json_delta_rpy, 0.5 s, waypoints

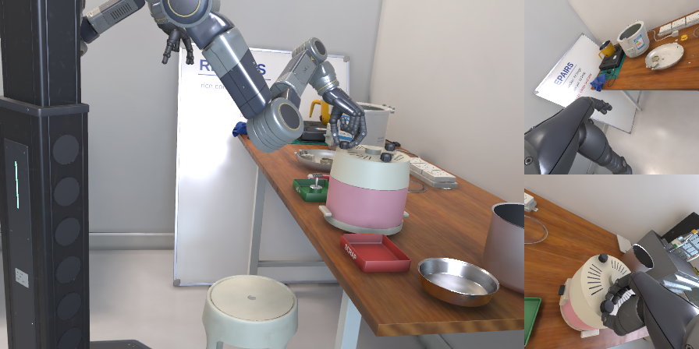R 456 -421 210, 0 0 -100, 28 -96 0, 21, tips 15 29 124, 23 65 125, 6 64 125, -10 40 63, -21 39 57. L 513 218 348, 0 0 -100, -100 0 0, 96, tips 15 12 123, 23 -106 124, 6 -106 125, -10 -40 66, -21 -39 60. Base. Camera -702 -907 460, 81 51 -28, 55 -83 9

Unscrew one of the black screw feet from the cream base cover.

{"right": {"rotation": {"roll": 0.1, "pitch": 0.1, "yaw": 35.1}, "grip": 0.05, "thumb": {"thumb_x": 1.2, "thumb_y": 15.6, "thumb_z": -4.7}, "index": {"index_x": -0.5, "index_y": -6.9, "index_z": -2.0}, "middle": {"middle_x": 0.0, "middle_y": -4.6, "middle_z": -1.7}, "ring": {"ring_x": 0.1, "ring_y": 0.0, "ring_z": -4.9}, "little": {"little_x": 0.3, "little_y": 0.9, "little_z": -4.4}}, "left": {"position": {"x": -0.3, "y": -0.3, "z": -0.3}, "rotation": {"roll": 0.0, "pitch": -0.1, "yaw": 0.0}, "thumb": {"thumb_x": 0.0, "thumb_y": -0.3, "thumb_z": 0.1}, "index": {"index_x": -0.1, "index_y": -0.1, "index_z": -0.1}, "middle": {"middle_x": 0.1, "middle_y": 0.0, "middle_z": 0.0}, "ring": {"ring_x": -0.1, "ring_y": -0.2, "ring_z": -0.1}, "little": {"little_x": 0.3, "little_y": 0.1, "little_z": 0.1}}}
